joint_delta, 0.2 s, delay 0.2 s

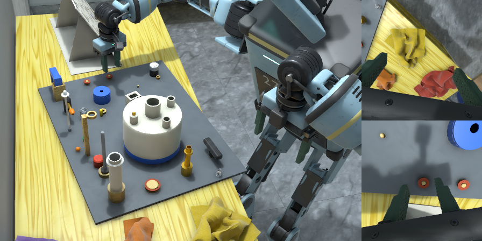R joints 131 106 -113 103 -96 85 -92, 301 -618 898, -1 1 -100, 100 0 -1, 43. L joints 124 37 -65 112 111 -114 81, 400 161 1162, 0 0 -100, 0 100 0, 110. Torso joints 433. Base. Camera 1127 541 1911, -54 -52 -67, -73 68 6

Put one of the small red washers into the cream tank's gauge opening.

R480496474476500452506500 L501500500500500500500500 B500500500
